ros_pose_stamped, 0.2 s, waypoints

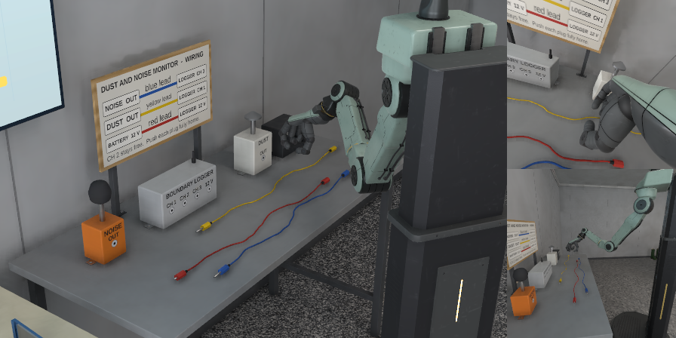R 725 8 151, -8 29 -95, 93 37 3, 17, tips 23 31 129, 23 82 130, 8 52 90, -13 49 80. Base. Camera -1298 892 1120, 85 -31 -42, -35 -94 0
pose: {position: {x: 0.7251, y: 0.0078, z: 0.1511}, orientation: {x: -0.555, y: -0.818, z: -0.098, w: 0.115}}
gripper: {position: 0.0166}
thumb: {thumb_x: 0.0225, thumb_y: 0.0312, thumb_z: 0.1285}
index: {index_x: 0.0232, index_y: 0.0816, index_z: 0.1303}
middle: {middle_x: 0.0079, middle_y: 0.0523, middle_z: 0.0898}
ring: {ring_x: -0.0135, ring_y: 0.0486, ring_z: 0.0800}
base: {forward: 0.0000, left: 0.0000, turn_left: 0.000}

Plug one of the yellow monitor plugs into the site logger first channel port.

pose: {position: {x: 0.7187, y: 0.0551, z: 0.1351}, orientation: {x: -0.540, y: -0.826, z: -0.102, w: 0.127}}
gripper: {position: 0.0168}
thumb: {thumb_x: 0.0226, thumb_y: 0.0310, thumb_z: 0.1286}
index: {index_x: 0.0234, index_y: 0.0812, index_z: 0.1304}
middle: {middle_x: 0.0078, middle_y: 0.0524, middle_z: 0.0905}
ring: {ring_x: -0.0135, ring_y: 0.0487, ring_z: 0.0800}
